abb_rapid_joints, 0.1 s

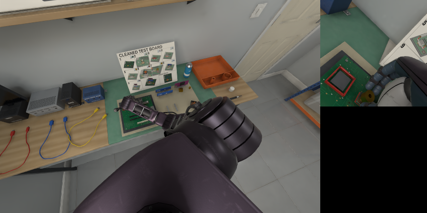R joints 16 9 -24 83 -14 -69 51, 518 -134 59, 0 0 -100, 91 -41 0, 19, tips 13 23 104, 20 55 105, 5 56 105, -8 34 55, -18 33 50. Torso joints 825. Base. Head -42 62. Camera 99 -45 727, 35 -32 -88, -67 -74 0
MoveAbsJ [15.7,8.6,-23.7,82.7,-13.9,-69.0,50.9], vmax, fine, tool0;
g_MoveTo 19.5;
Set_thumb [13.0,23.4,104.1];
Set_index [19.9,55.1,105.2];
Set_middle [5.1,55.8,105.2];
Set_ring [-8.4,33.5,55.0];
Set_little [-17.6,32.6,50.2];
Set_torso [825.3];
Set_base [0.0,0.0,0.0];
Set_head [-41.9,61.7];

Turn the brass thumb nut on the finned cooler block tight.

MoveAbsJ [16.1,8.1,-23.9,82.0,-14.2,-68.9,51.1], vmax, fine, tool0;
g_MoveTo 19.6;
Set_thumb [13.1,23.7,104.2];
Set_index [19.6,54.9,105.3];
Set_middle [5.4,55.0,105.0];
Set_little [-17.3,32.6,50.3];
Set_base [-0.2,-0.1,0.0];
